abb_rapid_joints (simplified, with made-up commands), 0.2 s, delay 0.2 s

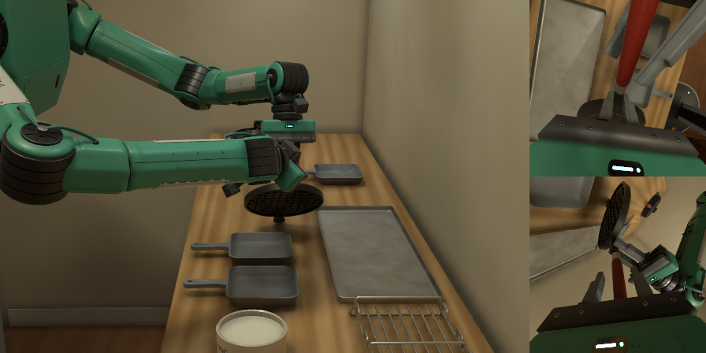R joints 60 46 -73 86 -43 36 144, 688 -124 216, 27 91 -32, -68 42 60, 50. L joints 62 6 -59 70 -118 88 -29, 679 -64 171, 4 -30 -95, -99 -15 1, 16. Torso joints 717. Base. Camera 719 -1443 617, -6 95 -31, 100 7 1
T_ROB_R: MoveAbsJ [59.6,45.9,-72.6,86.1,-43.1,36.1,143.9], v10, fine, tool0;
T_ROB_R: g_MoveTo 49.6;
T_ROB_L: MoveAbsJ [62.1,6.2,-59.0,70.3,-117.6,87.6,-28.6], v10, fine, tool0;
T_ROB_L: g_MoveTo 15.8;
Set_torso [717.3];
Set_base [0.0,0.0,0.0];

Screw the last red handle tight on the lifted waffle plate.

T_ROB_R: MoveAbsJ [71.1,42.3,-81.1,78.9,-48.3,52.6,151.8], v300, fine, tool0;
T_ROB_L: MoveAbsJ [62.2,6.4,-59.0,70.6,-117.6,87.7,-28.6], v20, fine, tool0;
T_ROB_L: g_MoveTo 0.0;
Set_base [0.0,-0.1,0.0];
